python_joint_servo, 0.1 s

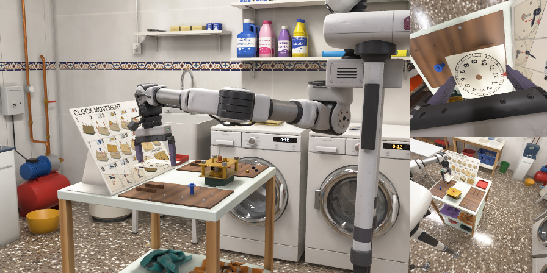R joints -61 99 89 88 78 98 64, 750 160 83, -13 0 -99, 99 -3 -13, 109. Torso joints 623. Base. Camera 53 1456 403, 37 -91 -16, -93 -38 0
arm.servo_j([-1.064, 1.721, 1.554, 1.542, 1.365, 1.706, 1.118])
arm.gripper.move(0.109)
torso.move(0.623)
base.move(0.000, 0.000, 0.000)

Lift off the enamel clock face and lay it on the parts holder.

arm.servo_j([-1.038, 1.667, 1.613, 1.456, 1.430, 1.657, 1.186])
arm.gripper.move(0.070)
